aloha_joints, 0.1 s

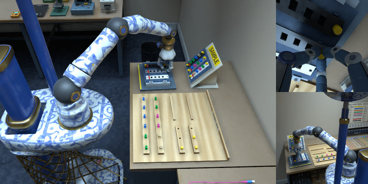R joints -49 57 -17 62 15 62 32, 519 388 63, 1 0 -100, 100 1 1, 6, tips 0 -11 145, 8 5 146, -12 6 145. Torso joints 535. Base. Camera 349 -694 962, 0 70 -71, 100 -1 -1
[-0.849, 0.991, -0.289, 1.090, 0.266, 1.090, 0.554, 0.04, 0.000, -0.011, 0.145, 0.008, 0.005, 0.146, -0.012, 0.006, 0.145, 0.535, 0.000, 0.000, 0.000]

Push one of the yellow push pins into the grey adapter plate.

[-0.848, 1.000, -0.287, 1.084, 0.267, 1.092, 0.555, 0.00, 0.000, 0.001, 0.139, -0.008, -0.004, 0.136, 0.005, -0.002, 0.136, 0.534, 0.000, 0.000, 0.000]
